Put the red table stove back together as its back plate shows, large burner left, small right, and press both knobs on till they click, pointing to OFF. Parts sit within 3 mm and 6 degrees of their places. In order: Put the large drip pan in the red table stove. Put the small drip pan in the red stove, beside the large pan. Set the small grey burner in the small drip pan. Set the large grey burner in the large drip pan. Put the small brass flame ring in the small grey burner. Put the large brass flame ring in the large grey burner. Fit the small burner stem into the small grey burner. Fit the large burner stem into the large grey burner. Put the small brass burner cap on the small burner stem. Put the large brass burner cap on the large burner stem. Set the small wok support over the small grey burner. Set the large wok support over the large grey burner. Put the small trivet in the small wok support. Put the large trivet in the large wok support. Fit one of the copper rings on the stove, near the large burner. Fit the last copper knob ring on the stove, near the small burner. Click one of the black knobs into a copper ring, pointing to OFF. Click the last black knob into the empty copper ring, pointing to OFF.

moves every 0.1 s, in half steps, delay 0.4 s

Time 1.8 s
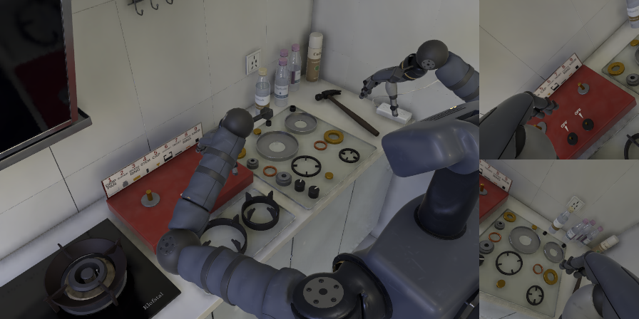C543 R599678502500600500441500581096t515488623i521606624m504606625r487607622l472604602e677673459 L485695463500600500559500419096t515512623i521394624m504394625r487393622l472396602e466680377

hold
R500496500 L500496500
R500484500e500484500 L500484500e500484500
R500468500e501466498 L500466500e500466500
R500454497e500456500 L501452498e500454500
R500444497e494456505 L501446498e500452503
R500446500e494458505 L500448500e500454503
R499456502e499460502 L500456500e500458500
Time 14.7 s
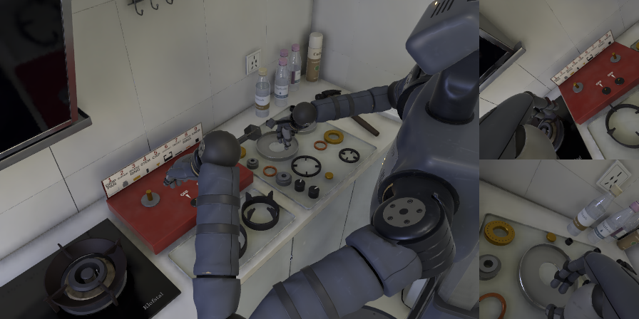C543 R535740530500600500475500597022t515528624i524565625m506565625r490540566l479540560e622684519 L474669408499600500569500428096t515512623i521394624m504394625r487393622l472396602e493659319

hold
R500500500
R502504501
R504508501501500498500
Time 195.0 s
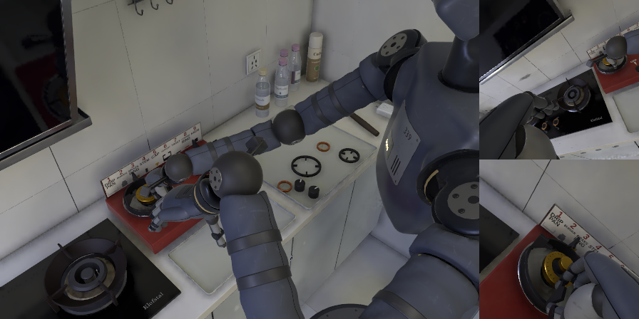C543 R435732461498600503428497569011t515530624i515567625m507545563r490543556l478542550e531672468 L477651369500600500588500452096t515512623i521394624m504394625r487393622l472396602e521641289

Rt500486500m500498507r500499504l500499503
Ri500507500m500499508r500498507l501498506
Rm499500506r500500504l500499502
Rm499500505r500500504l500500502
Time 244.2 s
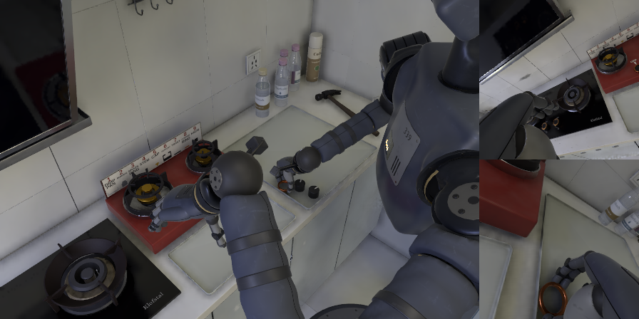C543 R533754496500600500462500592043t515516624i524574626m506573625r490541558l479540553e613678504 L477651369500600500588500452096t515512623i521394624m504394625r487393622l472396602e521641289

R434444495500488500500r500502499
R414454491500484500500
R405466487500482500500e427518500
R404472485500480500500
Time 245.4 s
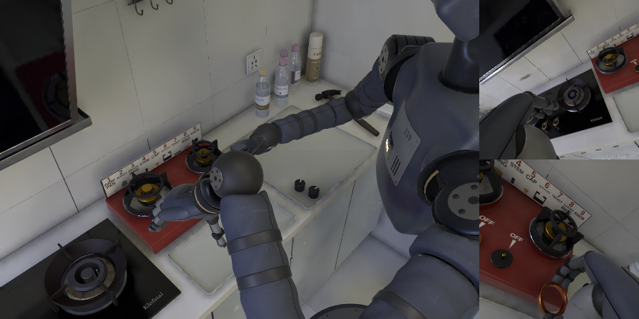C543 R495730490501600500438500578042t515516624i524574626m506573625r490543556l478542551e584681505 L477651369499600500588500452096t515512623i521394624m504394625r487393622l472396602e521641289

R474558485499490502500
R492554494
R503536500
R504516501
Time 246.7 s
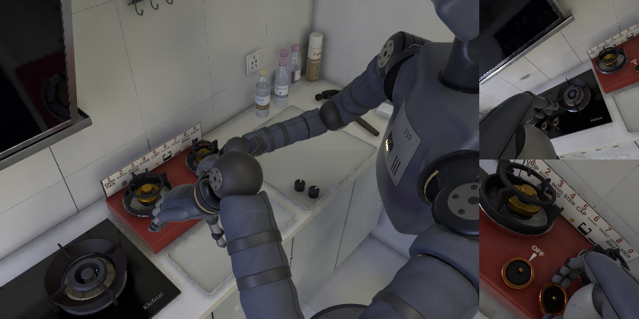C543 R472739480500600500421500562042t515516624i524574626m506573625r490543556l478542551e567683496 L477651368500600500588500452096t515512623i521394624m504394625r487393622l472396602e521641289

R500510500
R500510500
R500508500
hold
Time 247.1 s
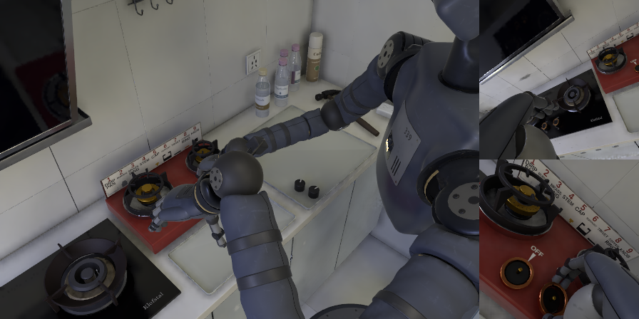C543 R472740481498600500421498562042t515516624i524574626m506573625r490543556l478542551e568684496 L477651368500600500588500452096t515512623i521394624m504394625r487393622l472396602e521641289

hold
hold
Rt500508499i500496499m500496499
Rt501500500i500501500m500499500
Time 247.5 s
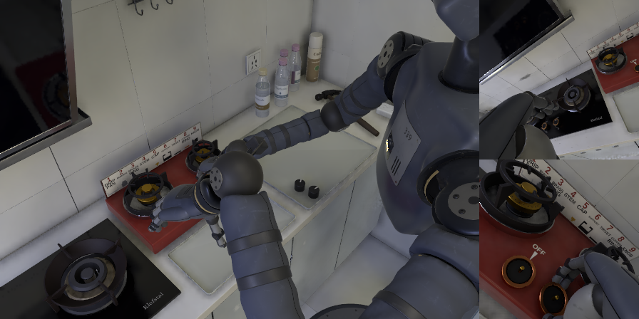C543 R472741481498600500421498562043t514516624i524574626m506573625r490543556l478542551e568684496 L477651368499600500588501452096t515512623i521394624m504394625r487393622l472396602e521641289

Rt500498500i500502500m500502500
Rt500497500i500503500m500503500
Rt500496500i500503500m500504500
Rt500492500i500508500m500509500r500499502l500499501
Rt501490500i500508500r500496504l501497503
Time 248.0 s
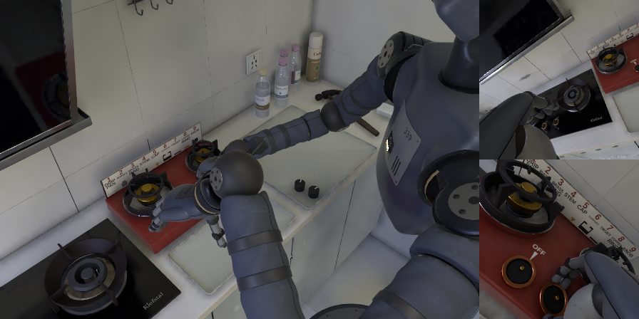C543 R472741481498600500421499562044t514515624i524575626m506574625r490543556l478542551e568684496 L477651368499600500588500452096t515512623i521394624m504394625r487393622l472396602e521641289

Rt501491500m500506500r500499505l501498505
Rt501498500m500504500r500499503
R500500500t500503500m500504500r500501505l500500502
Rl500500502
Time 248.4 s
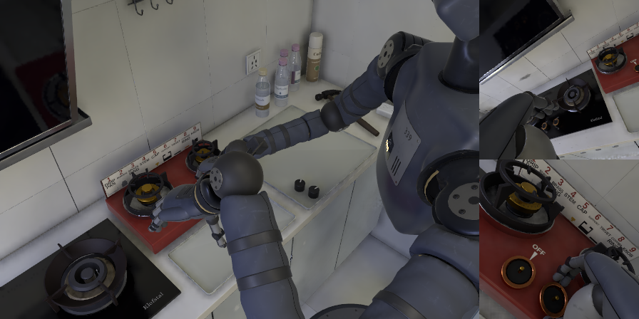C543 R472742481498600500421499562055t514510624i524581626m506581625r490543557l478541551e568684496 L477651368500600500588500452096t515512623i521394624m504394625r487393622l472396602e521641289

hold
Rr500500502
Rm500501501l501500502
R500498500r500499501
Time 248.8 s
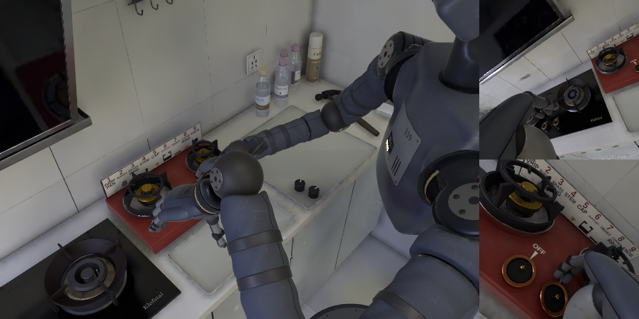C543 R472742481498600500421498562063t515507624i524585626m506585625r490541562l478539556e568684496 L477651368499600500588500452096t515512623i521394624m504394625r487393622l472396602e521641289

Rr500499501
R500488500l500500501
R500466500m500499500
R506442502500502500500
R516426502500506500500e504484525
R543440502500514500500m500499500
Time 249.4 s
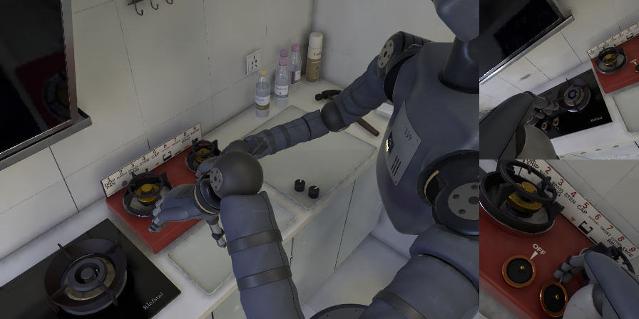C543 R472741481498600500421498562062t515508624i524585626m506587626r490541565l479539559e568684496 L477651368499600500588500452096t515512623i521394624m504394625r487393622l472396602e521641289

R576478505501526498500
R602512504500534497500
R609522504498536499500
R610522507500536500500e574508501
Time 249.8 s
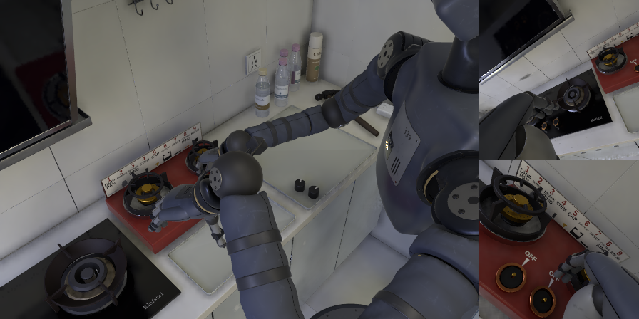C543 R474731481498600500423498563062t515508624i524585626m506586626r490540566l479539559e568682499 L477651368500600500588500452096t515512623i521394624m504394625r487393622l472396602e521641289

R610524507501536498500e573504500
R608524506500538497500e572504494
R608524506500538497500e573502490
R608522506501536498500e574500491
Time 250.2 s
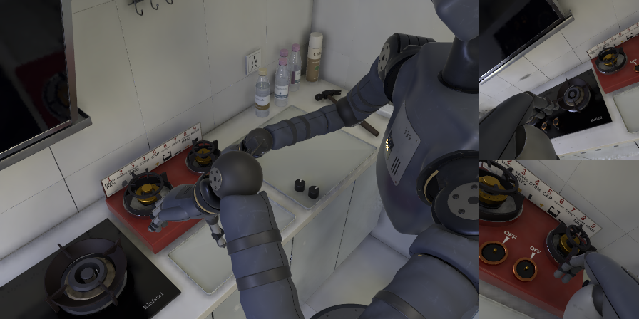C543 R493729482498600500438499579062t515508624i524585626m506585626r490540566l479539559e581684500 L477651368500600500588500452096t515512623i521394624m504394625r487393622l472396602e521641289

R608522506501536498500e576496489
R607522507498536499500e575492486
R605524506498536499500e575486484
R604526505500534497500e572484481
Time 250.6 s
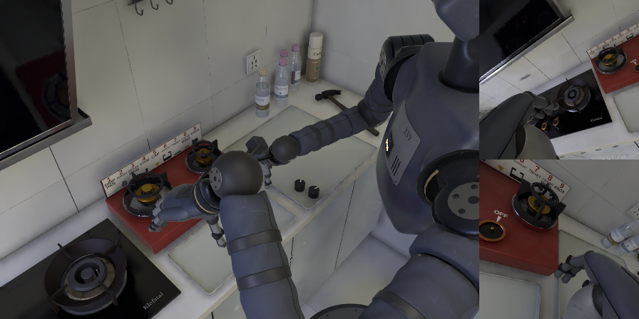C543 R516734484499600500462499592062t515508624i524585626m506585626r490540566l479539559e597684500 L477651369500600500588500452096t515512623i521394624m504394625r487393622l472396602e521641289

R598528506501534498500e567484480
R579530504501528498500
R552530504500518500500
R527524500500508500500
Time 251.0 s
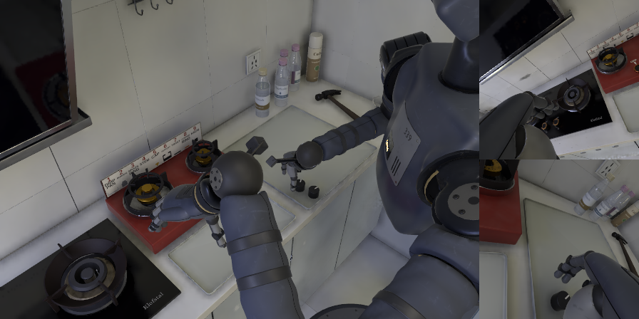C543 R539739485499600500488500599062t515508624i524585626m506585626r490540566l479539559e614682498 L477651368500600500588500452096t515512623i521394624m504394625r487393622l472396602e521641289

R510512500
hold
hold
hold
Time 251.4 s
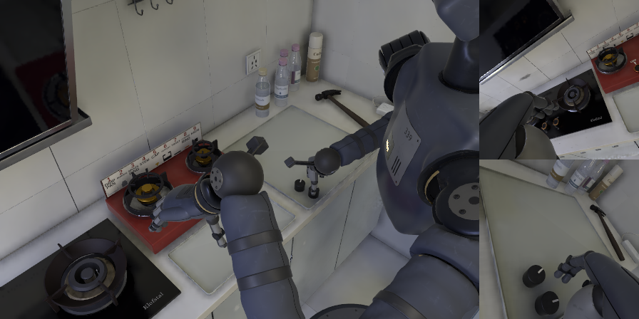C543 R555745487499600500508500600062t515508624i524585626m506585626r490540566l479539559e625679494 L477651368499600500588500452096t515512623i521394624m504394625r487393622l472396602e521641289

R500512500498502499500t500505500i500495500m500495500
R500524500
R500528500t500505500m500494500
R500526500t500505500i500496500m500495499
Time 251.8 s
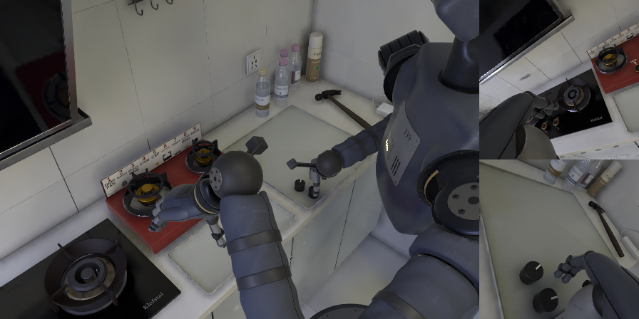C543 R557746487500600500509500600062t515508624i524585626m506585626r490540566l479539559e626679493 L477651368500600500588500452096t515512623i521394624m504394625r487393622l472396602e521641289

R502516501t500499500i500499500m500499499
R500506500t501511499i499493499m500494498r500500499l500500499
Rt500502500i500498500m500499500r500500501l500500501
Rt500511498i499494499m500494499r500500499l500500499
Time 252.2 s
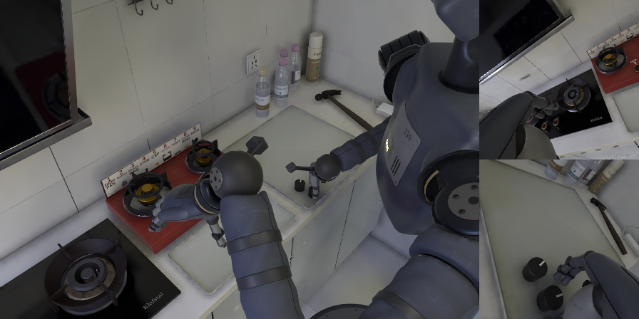C543 R557751487500600500510500600052t515513624i524580626m506580626r490540566l479539559e626680492 L477651368500600500588500452096t515512623i521394624m504394625r487393622l472396602e521641289

Rt499501500i500497500m500498501r500500501l500500501
Rt500503500i500495500m500496500
Rt500501501m500497501
Rt500503501i500496501m500496501
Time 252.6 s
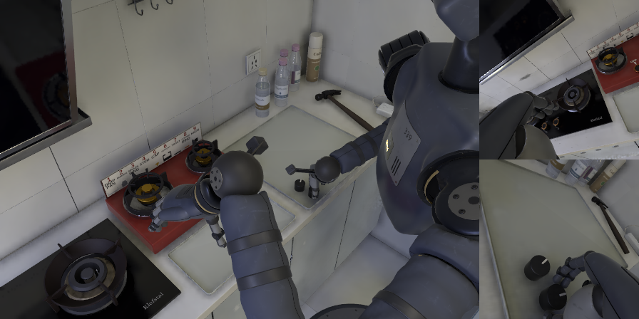C543 R557753487500600500510500600041t516519624i524575625m506575625r490540566l478539559e625681491 L477651368499600500588500452096t515512623i521394624m504394625r487393622l472396602e521641289

Ri500496500m500496500
Rt500501500i500498500m500495500
Rt500499500i500500499m500497500
Rt501513497i499493498m500495498r500500498l501500499
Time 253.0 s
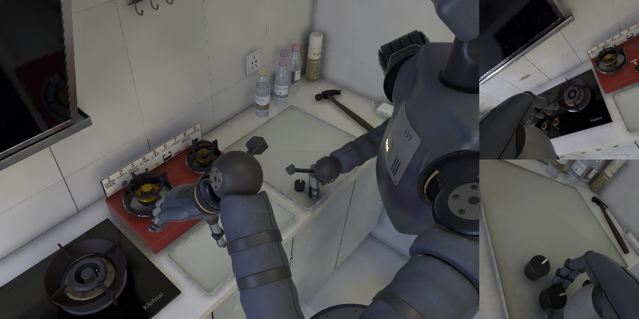C543 R557753487500600500510500600033t515523624i524571625m506571625r490540566l478539560e625681491 L477651368500600500588500452096t515512623i521394624m504394625r487393622l472396602e521641289

Rt502525493i499488497m500491496r500500497l501500497
Rt503534488i498484496m499487494
R500498500t503532489r500500497l501500497
R500486500i498484495m499486494r500500497l501501497
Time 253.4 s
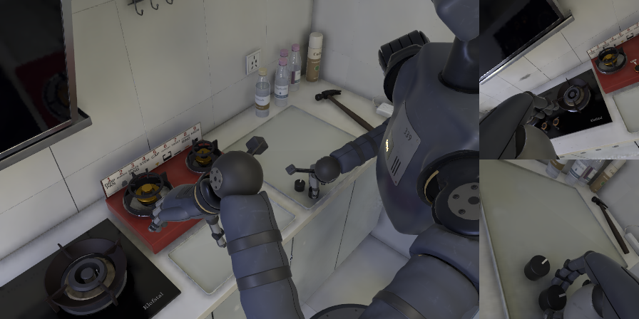C543 R557753487500600500510500600032t515522625i524569625m506568626r490540566l478539560e625681491 L477651368500600500588500452096t515512623i521394624m504394625r487393622l472396602e521641289

R499468502i498483495e500492513
R490446500500496500500r500500497l500500498e497488520
R478434499500490500500r500500497l500500498e488492523
R448448496500480500500e466504522
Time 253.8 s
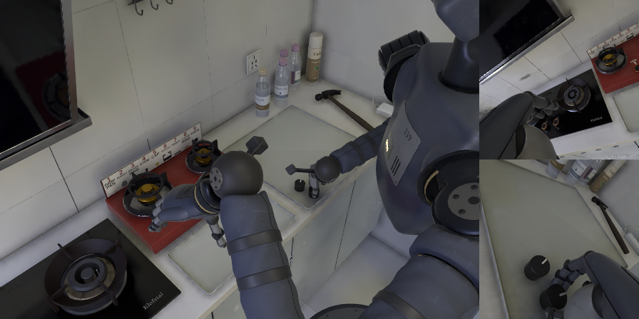C543 R557752487500600500510500600027t515525624i524568625m505568625r490540563l479539556e625681491 L477651368500600500588500452096t515512623i521394624m504394625r487393622l472396602e521641289

R422470494500470500500r500501497l500501498e444512521
R410484493500464500500e437514520
R410488493500462500500e437512520
R413488492500462500500e438508519
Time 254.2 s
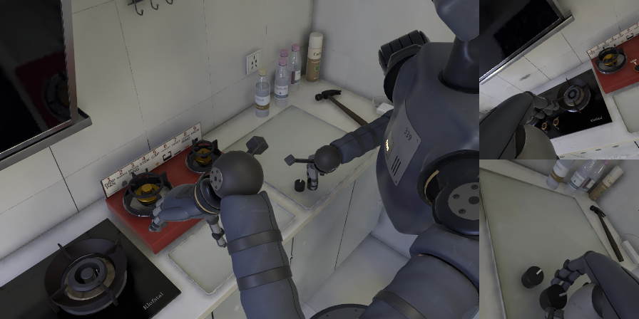C543 R553741486500600500504500600027t515525624i524567625m505567625r490540559l479540553e625679495 L477651368499600500588500452096t515512623i521394624m504394625r487393622l472396602e521641289

R416488489500462500500r499501499l500501499e442504517
R418488489499462502500e444502515
R420488490499464502500e446500515
R422488491500464500500m500487495r500502499
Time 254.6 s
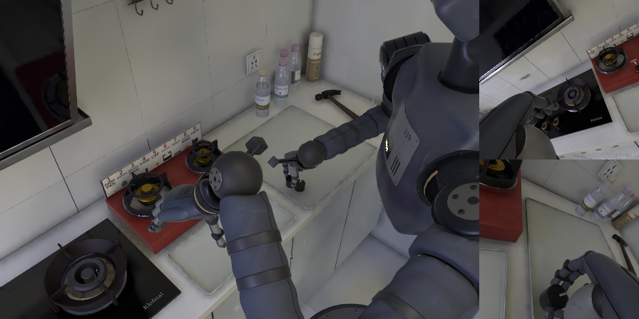C543 R534737485500600500478500598027t515525624i524567625m505567625r491541557l479540552e612682499 L476651368500600500588500452096t515512623i521394624m504394625r487393622l472396602e521641289

R423488490500462500500
R424490488499462502500
R427488488499462502500
R428488486499464502500
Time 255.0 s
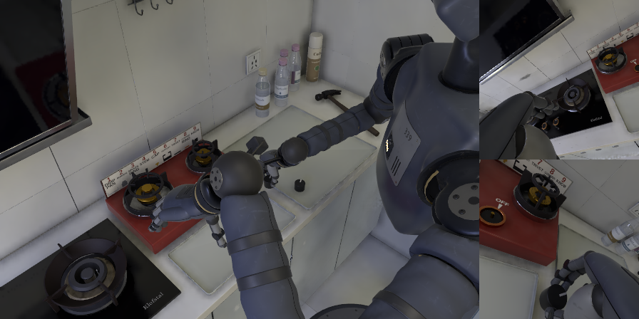C543 R517735482500600500452500588027t515525624i524567625m505567625r490542556l478541551e600683502 L477651368499600500588500452096t515512623i521394624m504394625r487393622l472396602e521641289

R431488486500464500500e452488511
R432488487500462500500
R432488487499462502500
R436490485499464502500
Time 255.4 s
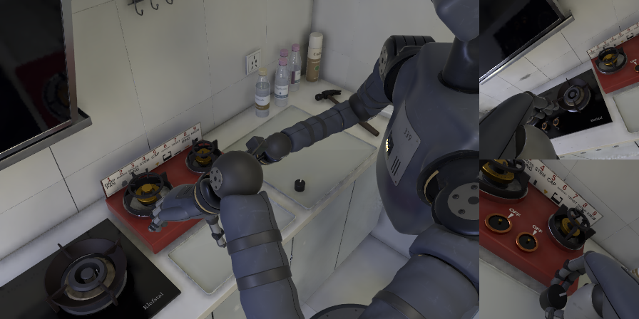C543 R501733480501600500429500571027t515525624i524567625m505567625r490543556l478541551e589682504 L477651368499600500588501452096t515512623i521394624m504394625r487393622l472396602e521641289

R438490483499464502500
R439488484499462502500
R440490483500462500500
R442492484500464500500
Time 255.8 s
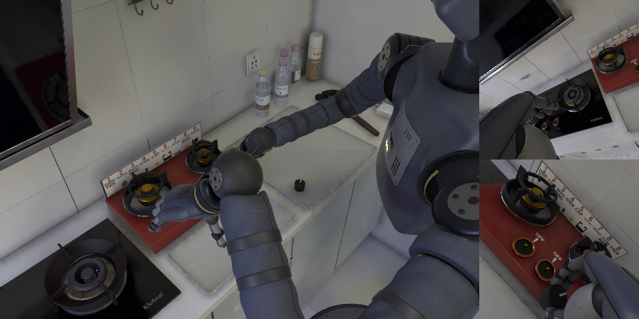C543 R486730477501600500413500549027t515525624i524567625m505567625r490543556l478541551e579679506 L477651369499600500588500452096t515512623i521394624m504394625r487393622l472396602e521641289

R443494482499464502500
R446500482499462502500
R452508481500464500500
R467522488500476500500
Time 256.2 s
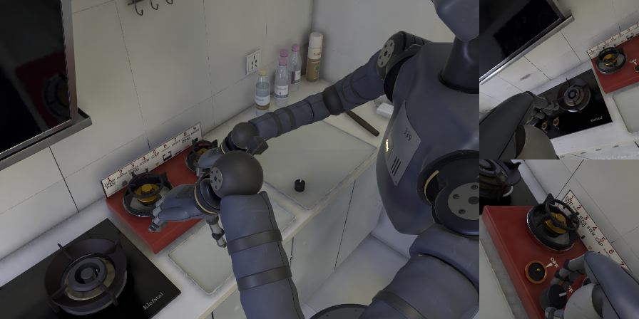C543 R473728473501600500403501523027t515525624i524567625m505567625r490543556l478541551e569677506 L477651369499600500588500452096t515512623i521394624m504394625r487393622l472396602e521641289

R483532492499488502500
R495524496
hold
hold
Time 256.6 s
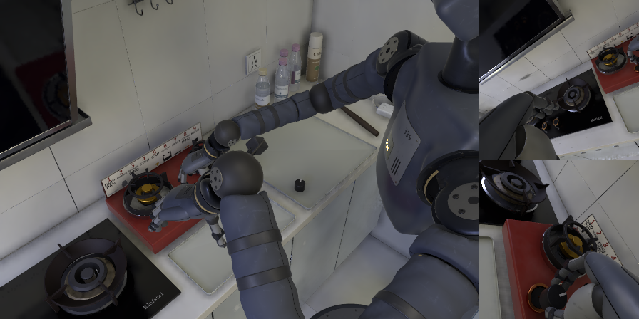C543 R462729469501600500400501496027t515525624i524567625m505567625r490543556l478541551e559674505 L477651368499600500588500452096t515512623i521394624m504394625r487393622l472396602e521641289

hold
hold
R500502500501502498500
R500506500501506498500t505531489i497483494
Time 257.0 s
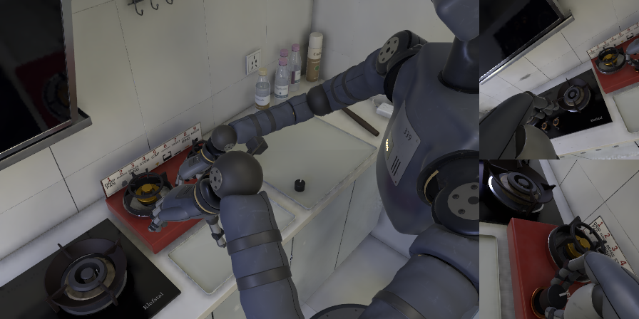C543 R460733468500600500400500493027t515525624i524567625m505567625r490543556l478541551e557674503 L477651369499600500588500452096t515512623i521394624m504394625r487393622l472396602e521641289

R500508500
R501508498
R501508498
R500510500
R500510500
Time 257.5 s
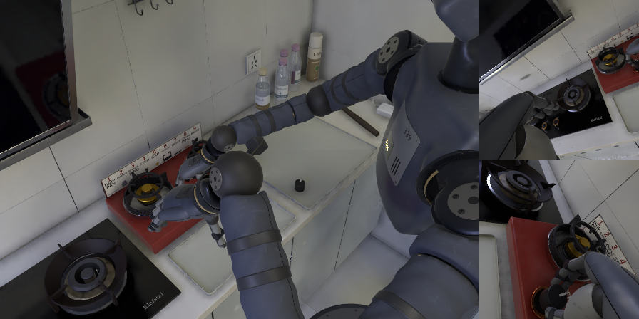C543 R460734469501600500400501495027t515525624i524567625m505567625r490543556l478541551e557675502 L477651368500600500588500452096t515512623i521394624m504394625r487393622l472396602e521641289

R500510500
R500510500
R500508500
hold
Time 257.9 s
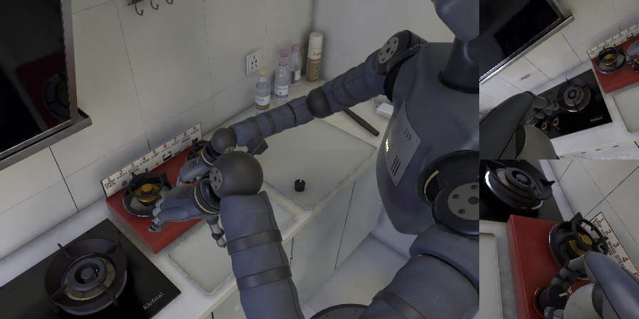C543 R460736468501600500400501496027t516525624i523567625m505567625r490543556l478541551e557676501 L477651368500600500588500452096t515512623i521394624m504394625r487393622l472396602e521641289

R502506501
Rt503531489m501488496
R500500500500500500500
hold
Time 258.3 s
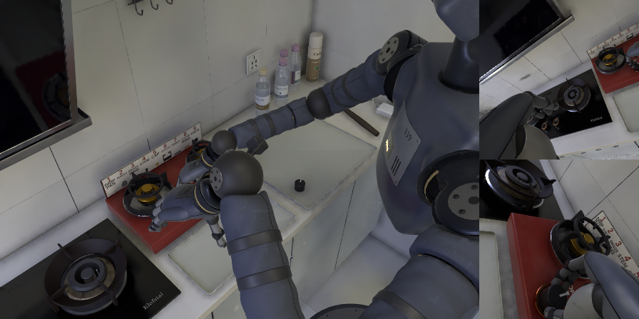C543 R460737468501600500400501496027t515525624i523567625m505567625r490543556l478541551e557676501 L477651368499600500588501452096t515512623i521394624m504394625r487393622l472396602e521641289

hold
hold
hold
hold
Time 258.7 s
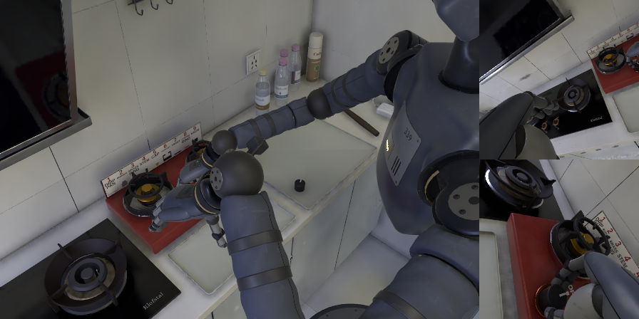C543 R460737468500600500400500496027t515525624i523567625m507567625r490543556l478541551e557676501 L477651368499600500588500452096t515512623i521394624m504394625r487393622l472396602e521641289

hold
R502504501
R503510500
R503514500
R503518500
R502524501500500497500
R502528501
R502532501i498485496m499486495
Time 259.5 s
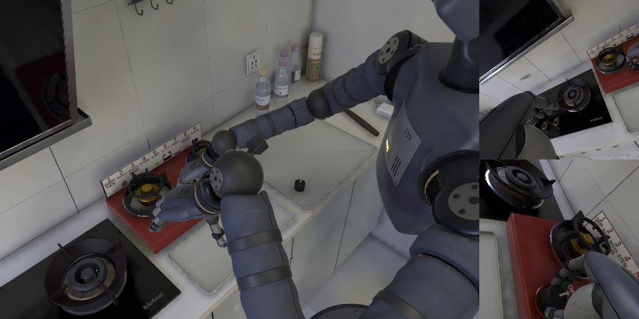C543 R460737468500600500400500496027t515525624i523567625m507568625r490543556l478541551e558676501 L477651368499600500588501452096t515512623i521394624m504394625r487393622l472396602e521641289

R503536500
R503540500
R504544501
R504548501
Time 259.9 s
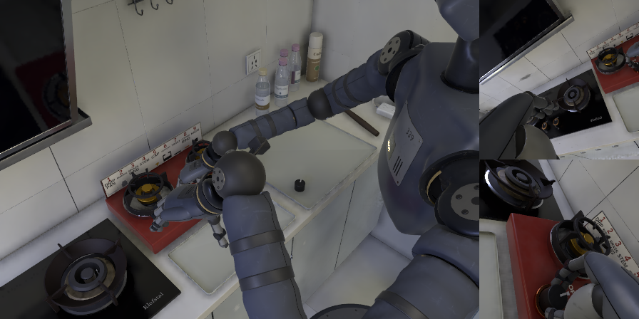C543 R460738468500600500400500496027t514525624i523567625m507567625r490543556l478541551e557676500 L477651368499600500588501452096t515512623i521394624m504394625r487393622l472396602e521641289

R504552501
R493506502500500500500
hold
hold
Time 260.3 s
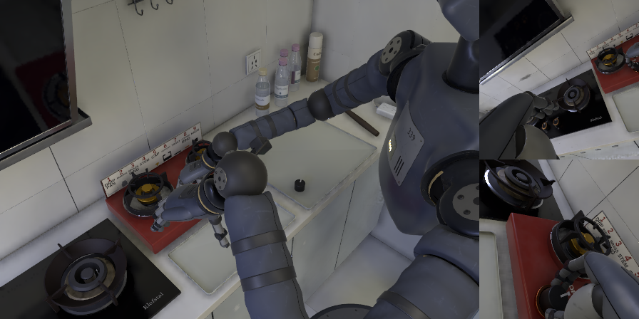C543 R460738468499600500400499496027t514524624i523566625m506566624r490543556l478541551e557677500 L478651368499600500588501452096t515512623i521394624m504394625r487393622l472396602e521641289

hold
R494502501500500500500
R494502501 L497502500
hold
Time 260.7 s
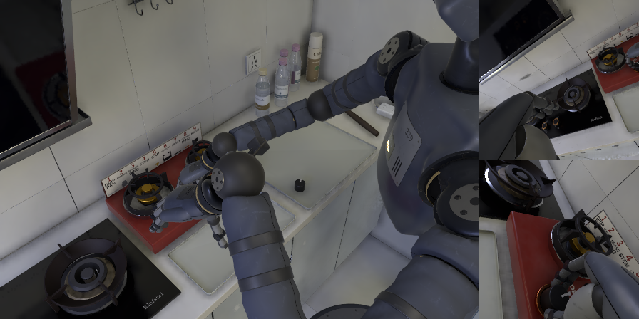C543 R459739468499600500400499496027t515522625i523564625m506565624r490543556l478541551e557677500 L477652368499600500588500452096t515512623i521394624m504394625r487393622l472396602e521641289

R494498501
R494492501
R494492501
R494492501
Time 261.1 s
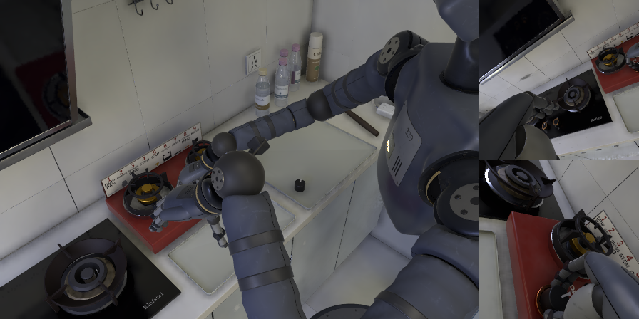C543 R460739468499600500400499496028t515522625i523565625m506565624r490543556l478541551e557677500 L477651368499600500588501452096t515512623i521394624m504394625r487393622l472396602e521641289

hold
hold
R500500500500500500500
Rt503534488m499489495
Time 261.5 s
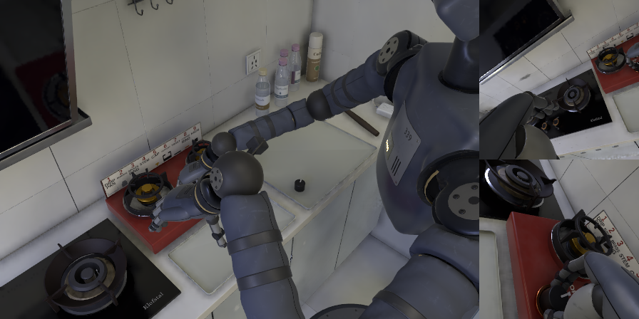C543 R460739468500600500400500496028t515522625i523565625m506565624r490543556l478541551e557677500 L477651368500600500588500452096t515512623i521394624m504394625r487393622l472396602e521641289

hold
hold
R500500500
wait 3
Rt502527492i499489497m500490497
R496496502t501510498i500496499m500496499
R493492502t500499500i500501500m500501500
R493492502499500502500t500498500i499502500m500502500
Rt500498500i499503500m500504500
Rt500499499i500505500m500505500
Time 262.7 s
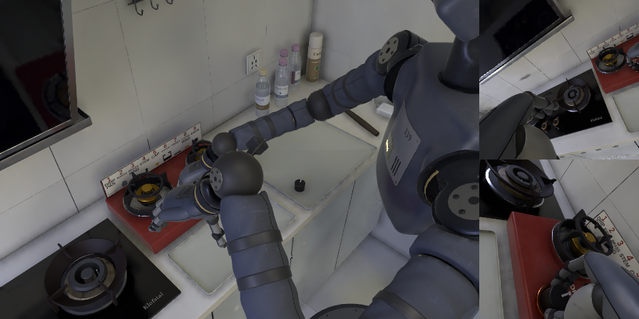C543 R460739468500600500400500496028t514523624i523566625m506566624r490543556l478541551e558677500 L477651368499600500588500452096t515512623i521394624m504394625r487393622l472396602e521641289

R500498500t500496499i500509500m500508500r500499502l501498502
Rt500497499i501507500r500498506l500498505
Rt500499500i501505500m500505501r500498504l500499504
Rr500498507l500499503
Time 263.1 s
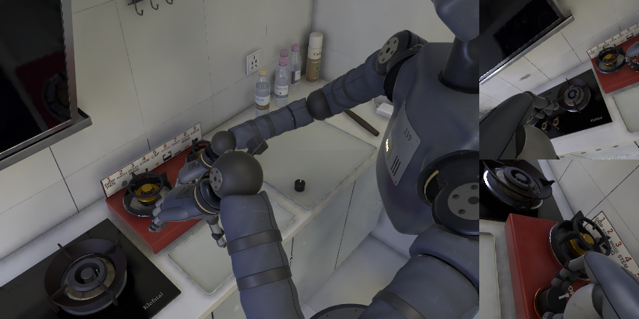C543 R459738469499600499400499496036t515518625i523568625m506569624r490543556l478541551e557676500 L477651369500600500588500452096t515512623i521394624m504394625r487393622l472396602e521641289

Rt501502501i500501500l500500502
Rr500499505
Rr500500502l501500502
hold
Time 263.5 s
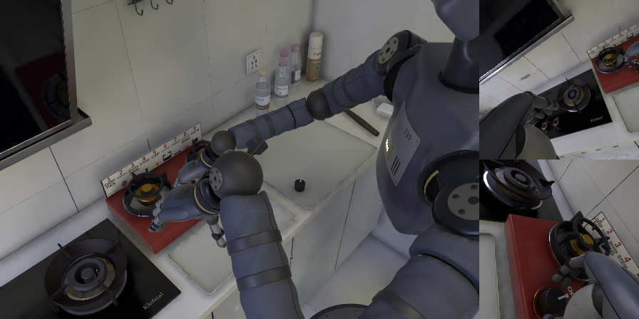C543 R459738469499600499400499496046t514515624i524576625m506576625r490541560l478540555e557676500 L477651368500600500588500452096t515512623i521394624m504394625r487393622l472396602e521641289

R500498500l500500502
Rl500500502
R500496500
R500480500
R503462500500502500500
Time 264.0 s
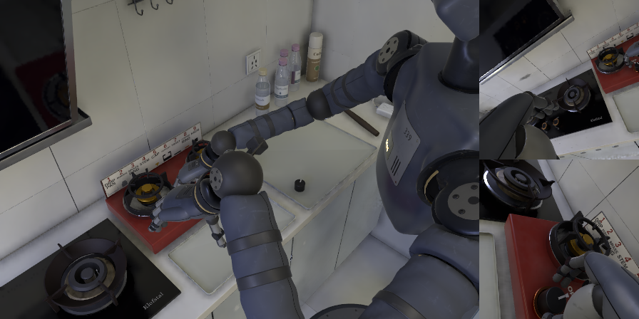C543 R459738469499600499400499496045t515517625i524577625m506577625r490540566l479539558e557676500 L477651368500600500588500452096t515512623i521394624m504394625r487393622l472396602e521641289

R518448506500508500500
R539446512500516500500m501500500
R560466517500526500500
R576492522500532500500
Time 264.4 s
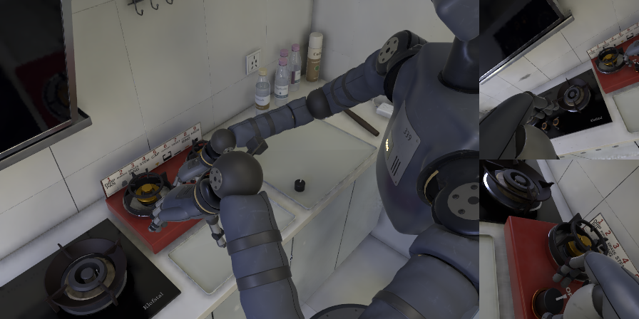C543 R459735469499600499400499496045t515517625i524577625m506577625r490540566l479539559e557676501 L477651369500600500588500452096t515512623i521394624m504394625r487393622l472396602e521641289

R582510524500536500500
R582514524500536497500
R580516523500536497500
R580516523500536500500e563502510
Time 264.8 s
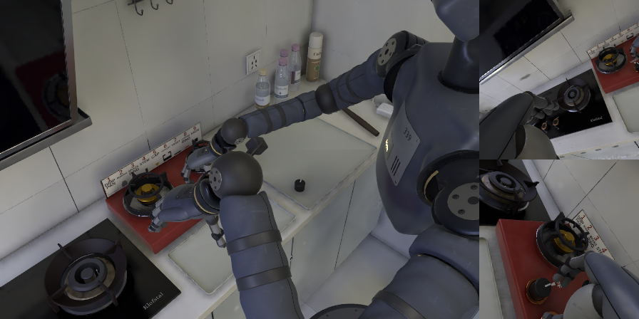C543 R468726471499600500401499511045t515517625i524577625m507577625r490540566l479539559e564675506 L477651368500600500588500452096t515512623i521394624m504394625r487393622l472396602e521641289

R582518524500536500500
R582518524501536498500
R582520524501536498500
R583518522500534500500
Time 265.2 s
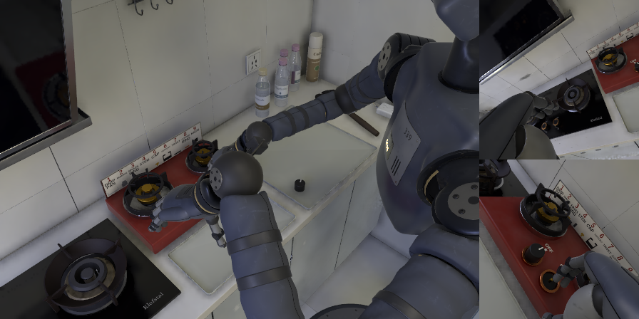C543 R486729477499600499407499537045t515517625i524577625m507577625r490540566l479539559e578677508 L477651369500600500588500452096t515512623i521394624m504394625r487393622l472396602e521641289

R582518524500534500500
R580518523500536497500e554494498
R580518523500536497500e551492498
R580518523501536498500e554490495
